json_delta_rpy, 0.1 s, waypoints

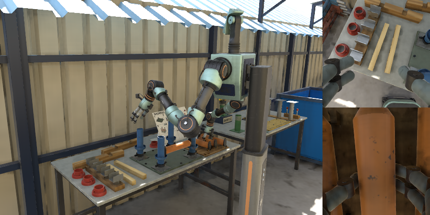R 395 -532 39, 14 -5 -99, -30 -96 0, 39, tips 0 -28 145, 12 29 146, -12 28 146. L 502 318 418, 52 0 -85, 0 -100 0, 62, tips 0 40 145, 12 -39 146, -12 -39 146. Base. Camera -409 1553 827, 51 -83 -22, -85 -52 1

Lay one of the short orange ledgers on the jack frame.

{"right": {"position": {"x": 0.9, "y": 0.7, "z": 57.9}, "rotation": {"roll": 0.0, "pitch": -0.1, "yaw": 0.0}, "grip": 0.19, "thumb": {"thumb_x": 0.0, "thumb_y": 28.6, "thumb_z": -11.8}, "index": {"index_x": 0.0, "index_y": -24.4, "index_z": -7.9}, "middle": {"middle_x": 0.0, "middle_y": -23.7, "middle_z": -7.5}}, "left": {"position": {"x": 0.0, "y": 0.1, "z": -0.1}, "rotation": {"roll": 0.2, "pitch": 0.1, "yaw": -0.2}, "thumb": {"thumb_x": 0.0, "thumb_y": 0.3, "thumb_z": 0.0}, "index": {"index_x": 0.0, "index_y": -0.3, "index_z": 0.0}, "middle": {"middle_x": 0.0, "middle_y": -0.3, "middle_z": 0.0}}, "base": {"forward": -0.1, "left": 0.8, "turn_left": 0.0}}
